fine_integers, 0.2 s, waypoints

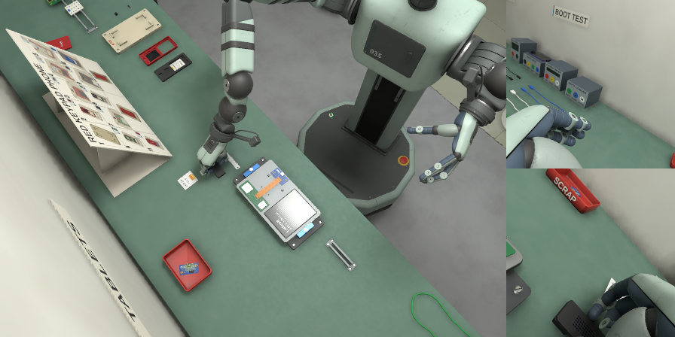R 603 -214 846, 2 8 -100, 98 -19 1, 12, tips 14 21 91, 14 56 93, 5 37 63, -8 34 55. L 417 193 1159, 59 -64 -48, -69 -72 11, 81, tips 13 10 103, 18 -89 104, 3 -89 105, -11 -90 102. Base. Camera 883 170 1911, -30 -26 -92, -62 78 -2
60265,-21372,84552,-23837,-19652,-1104,1224,1434,2145,9102,1426,5560,9251,527,3698,6262,-842,3406,5530,41669,19311,115859,22214,-8103,12402,8060,1259,1029,10332,1774,-8899,10427,337,-8947,10526,-1057,-9014,10208,0,0,0

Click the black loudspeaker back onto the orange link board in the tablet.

60251,-21383,84522,-23835,-19650,-1096,1088,1432,2296,8952,1530,5212,9050,527,3701,6185,-841,3406,5435,41680,19318,115852,22221,-8104,12394,8060,1259,1026,10332,1774,-8897,10428,337,-8946,10526,-1057,-9014,10208,7,0,0
